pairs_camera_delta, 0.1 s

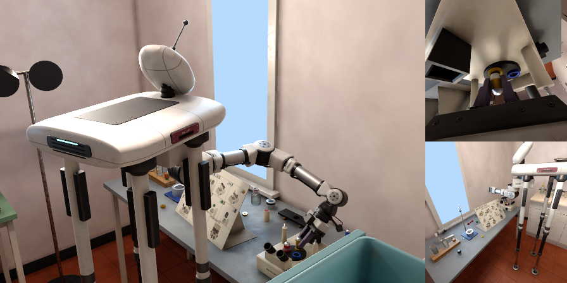R 339 388 1638, -58 79 18, 15 32 -93, 23. Base. Camera 1026, -3 -94 -33

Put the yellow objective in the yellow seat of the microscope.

position x=+0 y=+5 z=+1 rotation rx=-0.1 ry=+0.0 rz=+0.0 grip=-6 | base forward=+0 left=+0 turn_left=+0.0
